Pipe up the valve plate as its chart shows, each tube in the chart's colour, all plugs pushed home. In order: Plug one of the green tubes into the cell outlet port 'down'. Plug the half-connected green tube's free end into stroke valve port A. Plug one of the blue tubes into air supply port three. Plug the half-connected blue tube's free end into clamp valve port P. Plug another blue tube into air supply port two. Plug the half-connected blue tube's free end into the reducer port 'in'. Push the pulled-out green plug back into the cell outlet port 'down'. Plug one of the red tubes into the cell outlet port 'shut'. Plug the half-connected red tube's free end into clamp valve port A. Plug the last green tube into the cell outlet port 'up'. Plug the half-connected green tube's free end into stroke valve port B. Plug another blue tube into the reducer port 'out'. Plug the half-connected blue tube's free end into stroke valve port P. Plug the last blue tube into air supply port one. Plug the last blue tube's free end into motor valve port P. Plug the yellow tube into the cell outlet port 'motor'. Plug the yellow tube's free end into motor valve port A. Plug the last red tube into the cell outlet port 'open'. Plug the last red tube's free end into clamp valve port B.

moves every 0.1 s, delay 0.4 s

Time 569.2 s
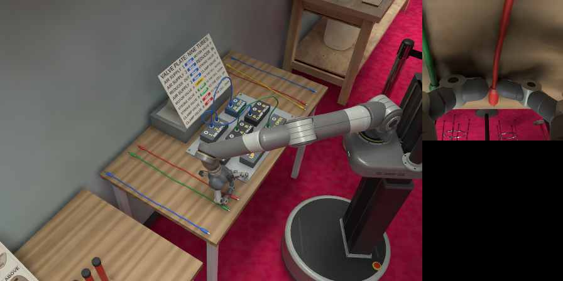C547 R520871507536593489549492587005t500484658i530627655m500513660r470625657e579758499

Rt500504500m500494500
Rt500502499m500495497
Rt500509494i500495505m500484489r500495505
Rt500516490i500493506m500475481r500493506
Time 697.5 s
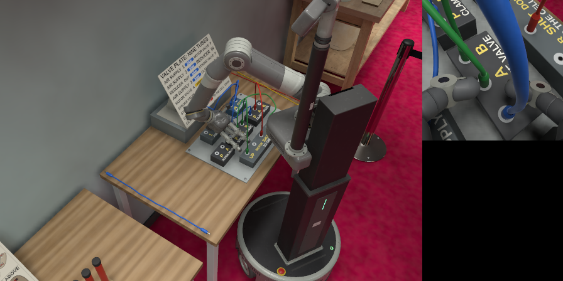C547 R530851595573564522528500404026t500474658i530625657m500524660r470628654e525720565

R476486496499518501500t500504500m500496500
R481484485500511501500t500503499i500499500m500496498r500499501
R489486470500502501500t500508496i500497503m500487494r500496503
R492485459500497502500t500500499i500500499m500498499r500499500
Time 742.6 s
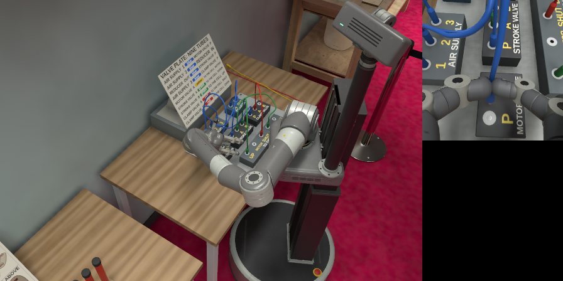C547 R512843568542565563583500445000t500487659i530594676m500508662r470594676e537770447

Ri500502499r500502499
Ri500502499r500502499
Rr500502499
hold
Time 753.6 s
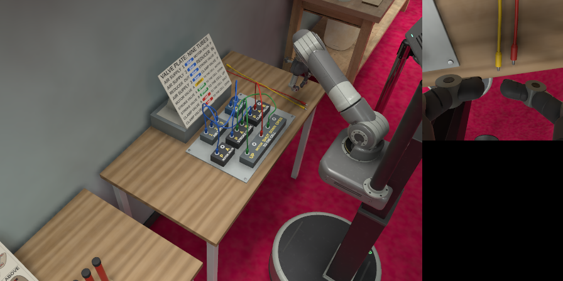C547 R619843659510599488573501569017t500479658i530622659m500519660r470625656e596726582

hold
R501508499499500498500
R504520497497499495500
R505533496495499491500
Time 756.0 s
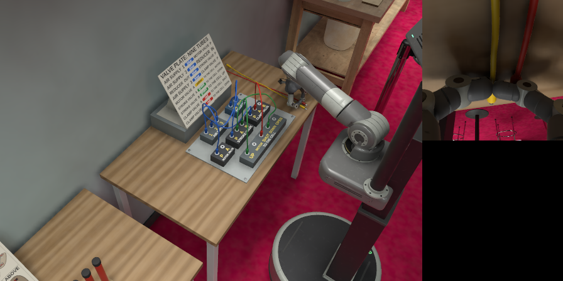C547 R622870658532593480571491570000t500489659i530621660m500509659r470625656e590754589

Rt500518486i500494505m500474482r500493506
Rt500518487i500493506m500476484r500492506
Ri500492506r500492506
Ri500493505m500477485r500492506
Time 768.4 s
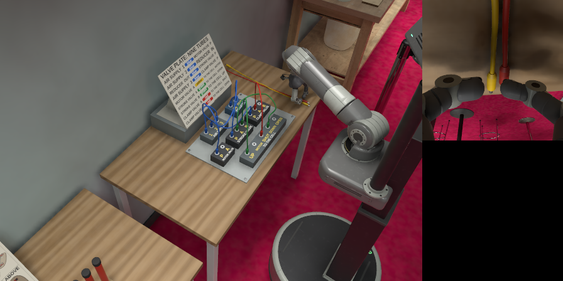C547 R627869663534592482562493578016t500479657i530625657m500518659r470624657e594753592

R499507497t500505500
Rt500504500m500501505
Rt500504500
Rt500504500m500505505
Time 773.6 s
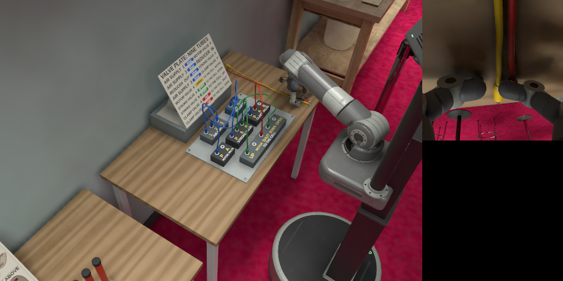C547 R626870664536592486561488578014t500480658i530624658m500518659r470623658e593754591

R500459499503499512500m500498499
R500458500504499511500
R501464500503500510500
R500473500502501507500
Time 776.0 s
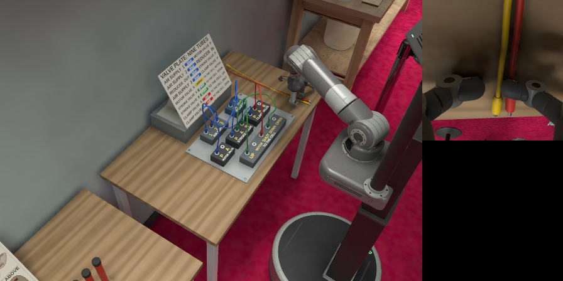C547 R623871666524597493555492583017t500479658i530625657m500520660r470624657e596746591

R487503480m500496500
R488503481m500495500e488497489
R489503483
R492503487m500494500
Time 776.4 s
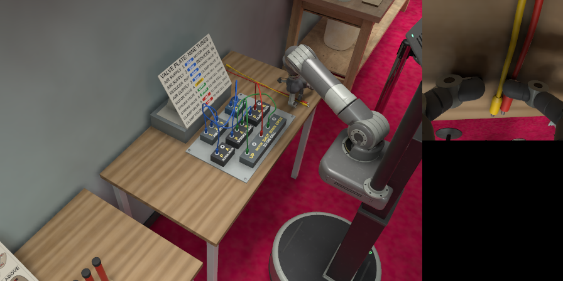C547 R620871661524597494555491583019t500479658i530625657m500521660r470624657e593743588

R494502491
R497492494498502501500m500494499
R500479497498505503500
R505464500500508505500m500499499
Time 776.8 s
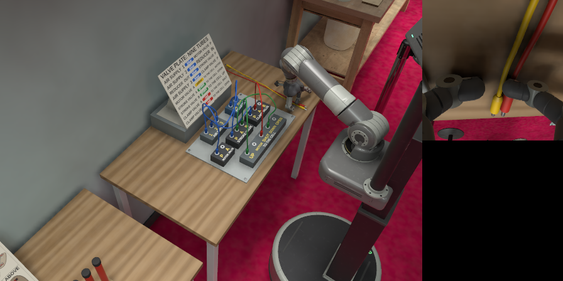C547 R616871655525597494555491583018t500479658i530625657m500520661r470624657e588741584

R509456501500510507500m500503500
R510459501500509506500
R509465501499508505500
R507474501499506504500
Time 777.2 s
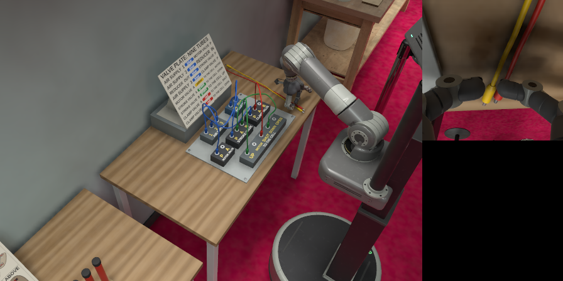C547 R616862654520598492561494579012t500479658i530625657m500515660r470624657e591734582

R506482501500503502500
R503492500
R500498500499501500500
hold
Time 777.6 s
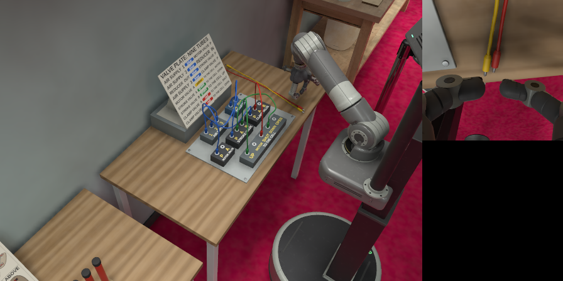C547 R619846654511599490571499571015t500480658i530625657m500518660r470624657e598722581

R500500500500500500500
hold
R500500499
R500502500t500496500m500504500
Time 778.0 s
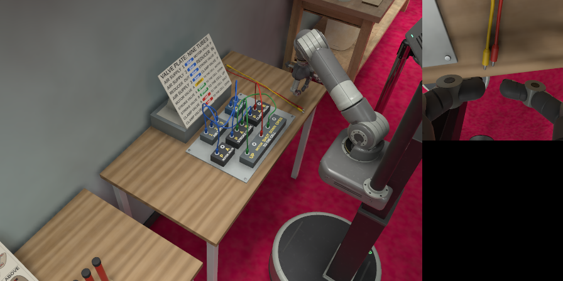C547 R620844654510599490572500570015t500480658i530625657m500518660r470624657e599721580

R496509500500501502500t500487501m500512500
R491517500501502504500m500512500
R487526500502503506500
R485530500502503508500t500496500
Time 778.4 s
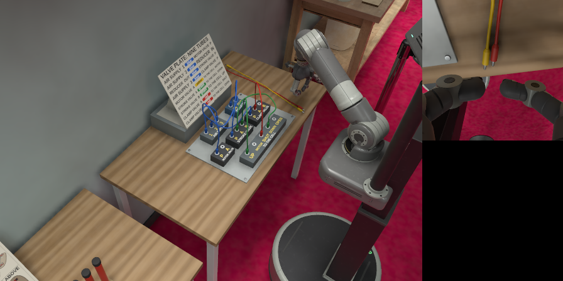C547 R620844654510599490572500570016t500479658i530625657m500519660r470624657e599721580

R485529500502503508500
R487525501502503506500
R490518500502503505500
R493513500
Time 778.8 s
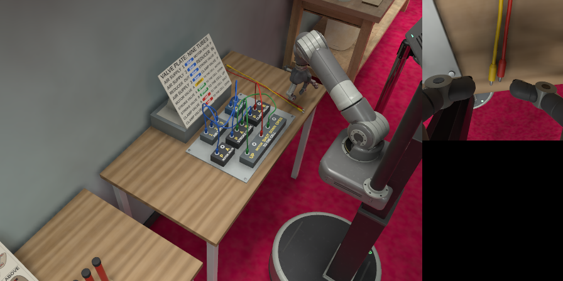C547 R614855654501600491574505567039t500468658i530625657m500530660r470624657e600725584

R497506500
R499501500501500501500
hold
hold
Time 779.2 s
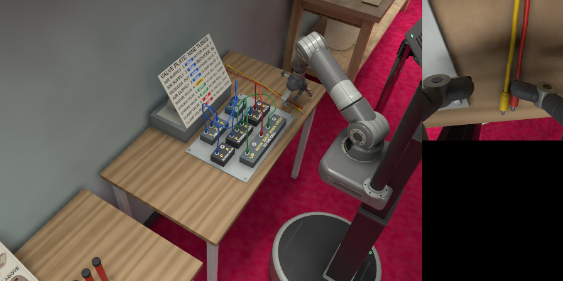C547 R610864655494600493576509564040t500467658i530625657m500531660r470624657e601729587

hold
hold
hold
R500500500
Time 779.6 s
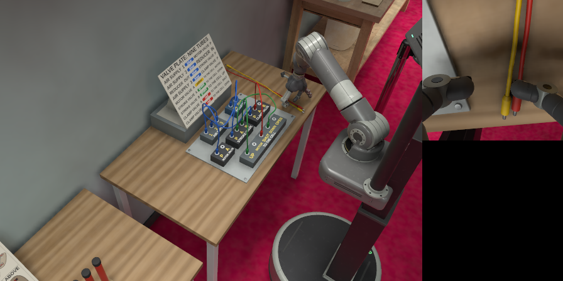C547 R610864655493600494576509564040t500467658i530625657m500531660r470624657e601728587

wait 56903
R500507500501500499500
R500514500502500498500
R500514500
R500511500
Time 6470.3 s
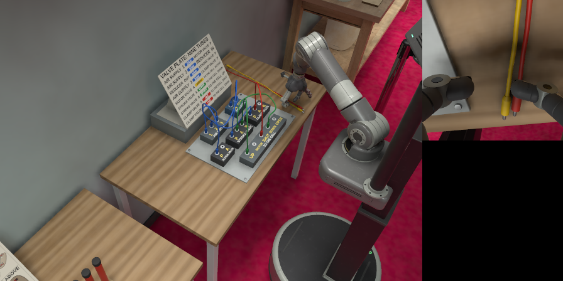C547 R609864655493600494576509564040t500467658i530625657m500531660r470624657e601728587

R501507500
R500504500
R500503500
R501503501
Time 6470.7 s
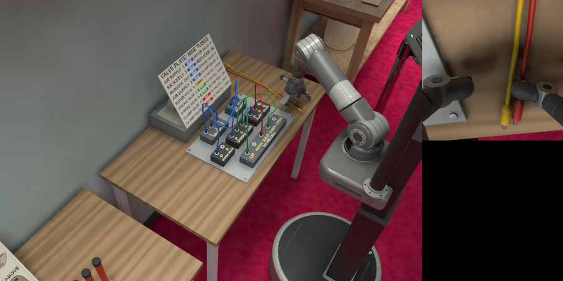C547 R610870655495600496576507565040t500467658i530625657m500530660r470624657e600732588

R503503502
R505502504m500503502
R508502507m500504503
R512502510m500505504
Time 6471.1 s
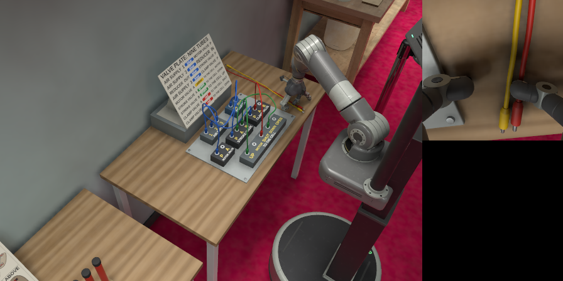C547 R610870655495600496576506564038t500467658i530625657m500529658r470624657e600732588

R516502512m500506504
R518502514m500507504
R518502514m500508504
R516502512m500509504
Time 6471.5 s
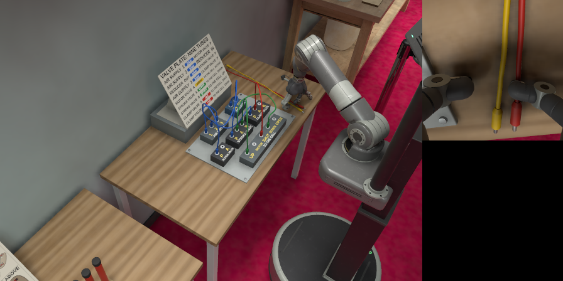C547 R613870658495600496576506564036t500467658i530625657m500527658r470624657e602734590

R512502509m500510504
R508500505m500510504
R505489502499500498500m500511505
R502476498498500497500t500506500m500500503
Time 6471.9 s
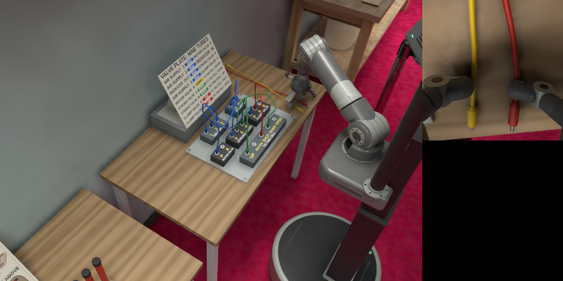C547 R620870664495600496576506565037t500467658i530625657m500527659r470624657e606736594

R497463490497500495500t500512500m500491499e485482483
R494457482497500493500m500489497
R492461478497501494500t500503499
R494468478496501495500t500500499m500493498
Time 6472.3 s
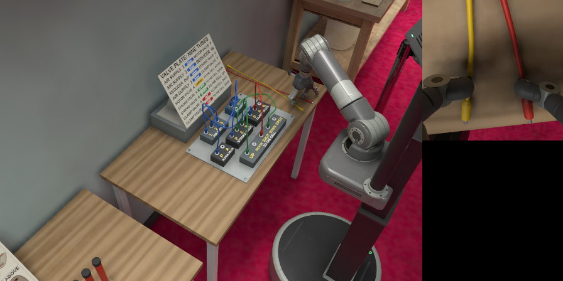C547 R622865665498600495576505564045t500468658i530625657m500536663r470624657e606734593

R496476482497500496500t500500499
R496484487498500497500m500495500
R498492493498500498500t500502500m500496500
Rt500500499m500498499
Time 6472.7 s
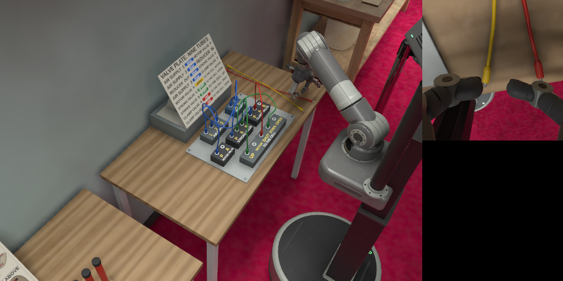C547 R619848656506599491577501564025t500476658i530625657m500525660r470624657e599724582

Rt500506497i500496504m500489495r500498502
Rt500501499i500499500m500497499r500500501
R500502500500500499500t500506498i500495504m500490496r500497503
R502513501498501496500t500500502i500501499m500505503r500501499
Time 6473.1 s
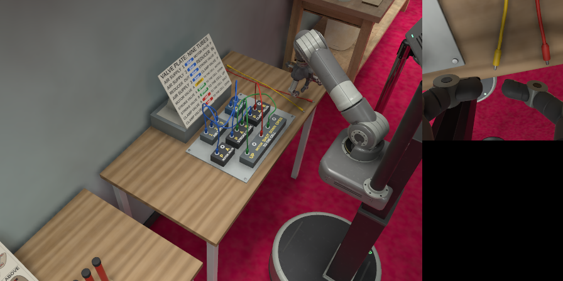C547 R618844652509599489577500564019t500477658i530625657m500519660r470624657e597721579

R503526503495503493500i500505496
R503537504493505490500i500505496
R503541504492506488500i500505496
R502540503493505490500
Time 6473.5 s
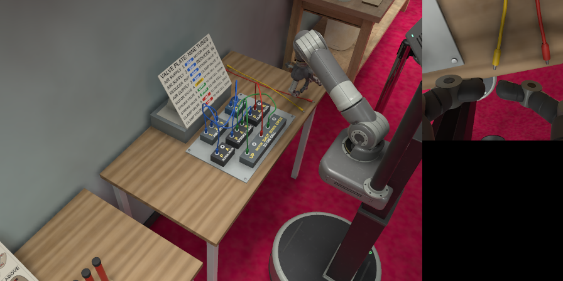C547 R619846653511599488578499563008t500481656i530618663m500512657r470623659e596724580

R501535502495503494500
R501526501498502497500i500502498
R500517500
R499508499
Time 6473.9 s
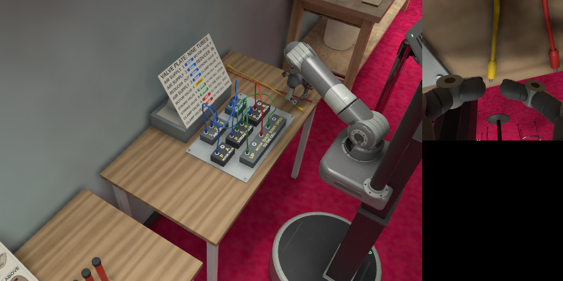C547 R620863654525594475582494557015t500480658i530623658m500518660r470625657e592745588

R500502500
Rt500504501i500502498m500495500
hold
Rm500495500
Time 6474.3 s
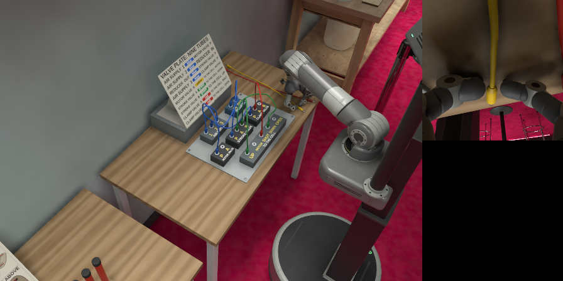C547 R620871654527592472583492556015t500480657i530623659m500519660r470625657e592753591

Rt500503501m500495500
Rt500503501m500495500
Rm500495500
Rt500503501m500495500
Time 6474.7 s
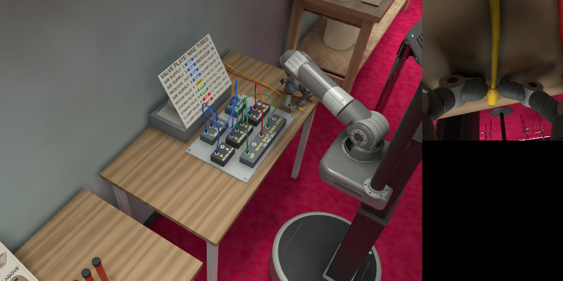C547 R620871654526592473583493556007t500484657i530622659m500514660r470625657e592753591

Rt500503501m500495500
Rt500504500m500494499
Rt500504500m500497499
Rt500506497i500501499m500488493r500497503
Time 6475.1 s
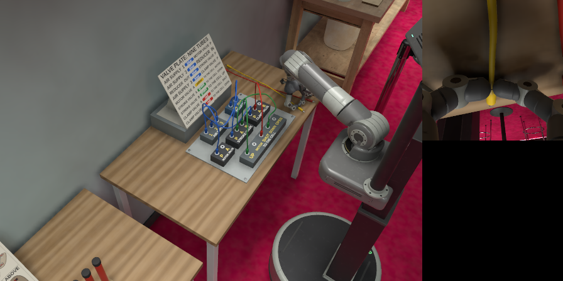C547 R620871654526593473583493556000t500486657i530622659m500510661r470625657e592753591

Rt500512492i500497502m500478485r500494505
Rt500518487i500494505m500471477r500493506
Ri500492506m500471478r500492506
Rt500518488i500492506r500492506
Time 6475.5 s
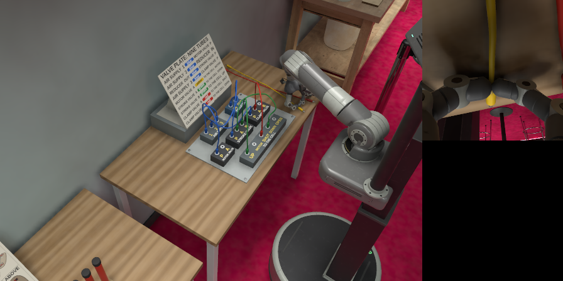C547 R620871654526593473583493556000t500487658i530622660m500509662r470624657e592753591

Ri500492506r500492506
Ri500492506r500492505
Rr500492505
Rm500471478r500492505
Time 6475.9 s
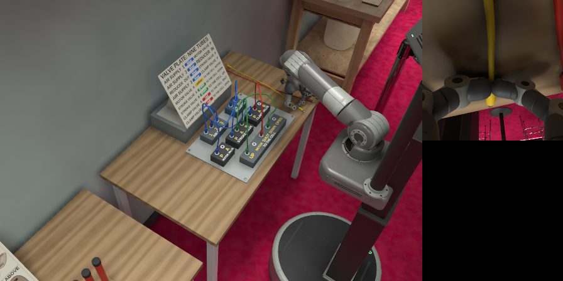C547 R621871655527593474583491556000t500487658i530616664m500508661r470616664e592753591

R500495498r500492505
R500481498i500493505r500492505
R504463500r500492504
R510449502500502502500t500516490i500498501m500475482r500493503
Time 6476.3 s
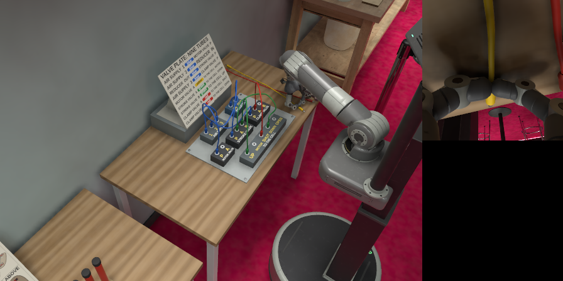C547 R621871655528593474583490555000t500487658i530615665m500508661r470606670e592753590

R515443502502504503500t500515490
R519442503504506503500t500517489i500502499m500473480r500497501e511459489
R521442504505507504500t500519487m500471477e512462488
R521442504505507504500e515463488
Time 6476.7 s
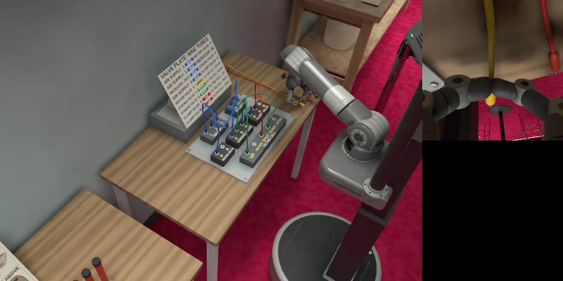C547 R622856655526593474583492555000t500487658i530606672m500508661r470597675e593742588

R522442504505507503500
R523443504506508503500
R523444504506509503500
R523444504507509503500t500517488m500472479
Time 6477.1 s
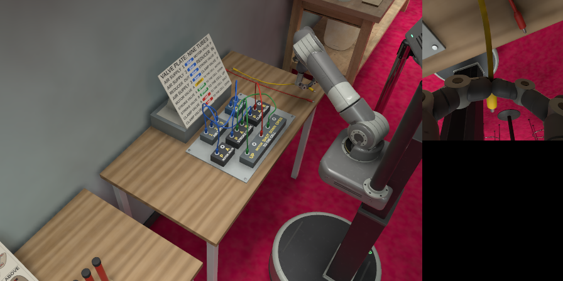C547 R631831656518596480589493546000t500488658i530605672m500508661r470594676e599724582

R523444504507508503500t500514491i500501499m500476484r500499501
R522444504507508503500m500477484
R521443504508509503500t500511493m500481488r500498501
R521444503508510503500t500513491m500479485r500499500
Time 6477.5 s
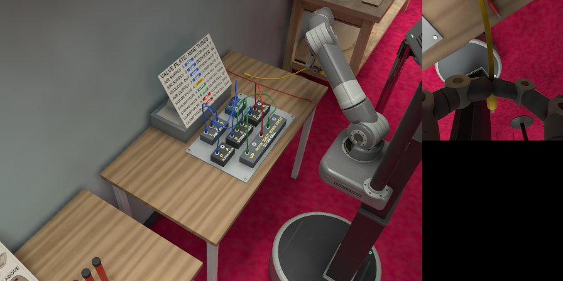C547 R641805658511599488594493533000t500488658i530606672m500508661r470594676e607709575

R516444498508510502500t500510494m500483489r500499500
R509444491509509502500t500511493m500481488r500501499
R496457484508508502500t500513491m500478485
R484480479506507501500t500515490m500476483r500502499
